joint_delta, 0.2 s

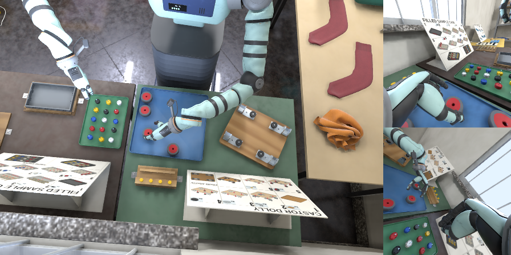R joints 47 102 -42 124 101 -37 16, 472 -298 212, 14 9 -99, 81 57 17, 0, tips 9 36 102, 19 38 104, 3 43 106. L joints 55 20 -43 81 77 -58 48, 528 -87 66, -30 -56 -77, -88 47 0, 39, tips 12 -4 105, 13 -75 106, 6 -36 63. Torso joints 208. Base. Camera 841 56 1065, -33 2 -94, -13 99 6

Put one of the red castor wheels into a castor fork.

Rt500500500i500499500m500498499 L494481495479478522492500t500500500i500500500m500500500 B500500500
